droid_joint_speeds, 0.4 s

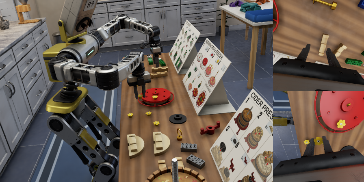R joints 92 28 -94 112 -89 87 -34, 370 -60 869, -1 -1 -100, 88 48 -1, 27. L joints 120 73 -123 112 -84 82 -122, 388 345 887, 0 0 -100, -37 93 0, 55. Torso joints 336. Base. Camera 688 -1250 1506, -24 86 -44, 97 22 -10

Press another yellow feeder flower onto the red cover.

[-0.07, -0.63, 0.01, -0.54, -0.04, -0.03, -0.23, 1.00, 0.00, 0.00, 0.00, 0.00, 0.00, 0.00, 0.00, 0.50, 0.000, 0.000, 0.000, 0.000]
